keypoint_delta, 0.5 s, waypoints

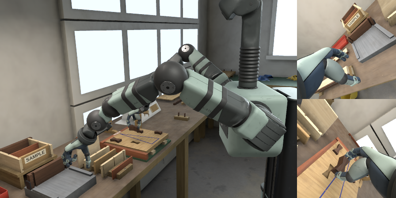R -94 488 1296, 0 100 1, -86 -1 51, 44, tips 13 13 104, 21 69 105, 6 69 105, -9 36 46. L -266 443 812, -1 100 0, 97 1 -26, 62, tips 13 -2 104, 20 -76 105, 5 -76 105, -9 -34 55. Base. Camera 642, -1 25 97, 100 4 0

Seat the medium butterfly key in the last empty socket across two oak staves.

R500502506487500505513500490t502531491i498482497m499484496r500500500 L500500506500499498500500498t500500500i500500500m500500500r500500499 B500498499
